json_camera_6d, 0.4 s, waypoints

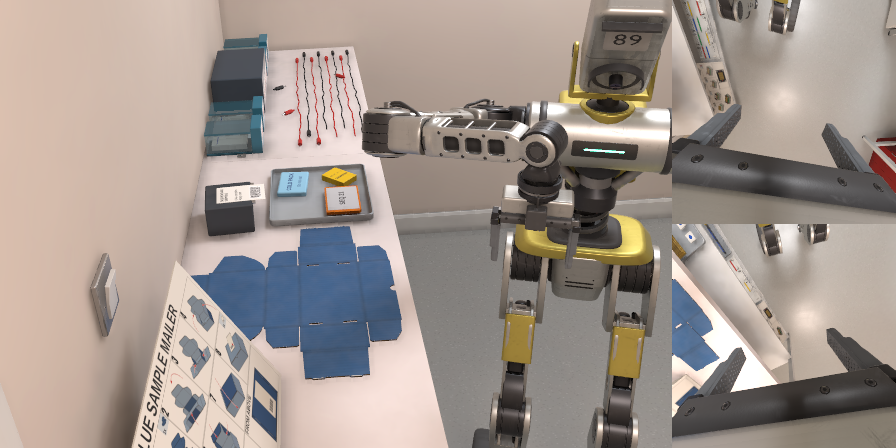R 329 54 1285, 4 85 52, 97 10 -23, 110. L 646 100 1260, 4 85 52, 97 10 -23, 110. Base. Camera 1823, -4 -85 -52
{"right": {"position": [0.329, 0.054, 1.285], "rotation": [0.248, -0.512, 0.822, 0.968, 0.095, -0.232], "gripper": 0.110}, "left": {"position": [0.646, 0.100, 1.260], "rotation": [0.248, -0.512, 0.822, 0.968, 0.095, -0.232], "gripper": 0.110}, "base": [0.000, 0.000, 0.000]}

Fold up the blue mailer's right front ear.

{"right": {"position": [0.329, 0.054, 1.285], "rotation": [0.248, -0.511, 0.823, 0.968, 0.095, -0.233], "gripper": 0.110}, "left": {"position": [0.647, 0.101, 1.260], "rotation": [0.248, -0.512, 0.823, 0.968, 0.095, -0.232], "gripper": 0.110}, "base": [0.008, 0.000, -0.076]}
